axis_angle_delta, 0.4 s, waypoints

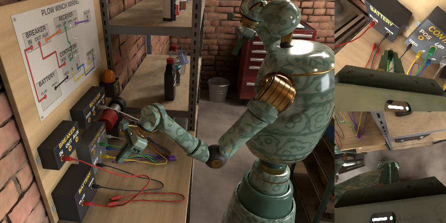R 264 -105 418, 32 12 -94, 35 -94 0, 6. L 538 483 150, 47 44 -76, 68 -73 0, 14. Base. Camera 64 1118 794, 35 -79 -50, -92 -40 0

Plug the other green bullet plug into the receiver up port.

right position: 0.0 0.0 0.0; gripper: 0.8
left position: 2.4 -3.4 11.0; rotation: -0.01 0.01 -1.00 16.4; gripper: 0.0
base: 0.0 0.0 0.0
